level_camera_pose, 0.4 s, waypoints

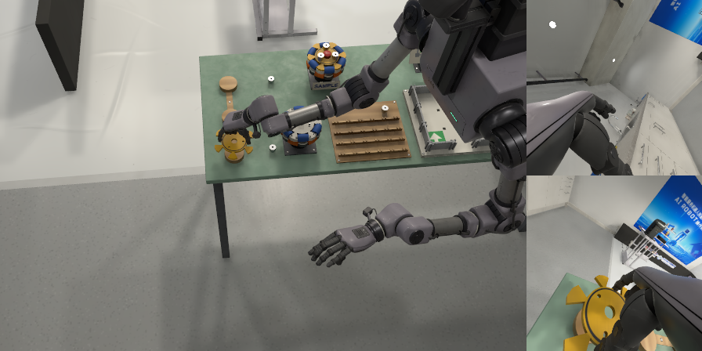R -82 1660 1138, 0 100 0, -98 0 20, 58, tips 13 -4 125, 25 96 126, 5 44 66, -12 41 58, -27 38 54. L 195 1460 606, -59 65 -48, 69 71 12, 96, tips 15 12 123, 26 -105 124, 5 -106 125, -16 -106 122, -40 -102 103. Base. Camera 2556, 1 86 51, 100 -1 0
R480915534500600500402500520058t500500500i500500500m500500500r500500500l500500500 L549865402441565452569571512096t500500500i500500500m500500500r500500500l500500500 B500500500

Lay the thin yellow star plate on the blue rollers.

R496900539500600500405500532044t504528501i498471500m500501497r500501498l500501498 L549865402442565452569571512096
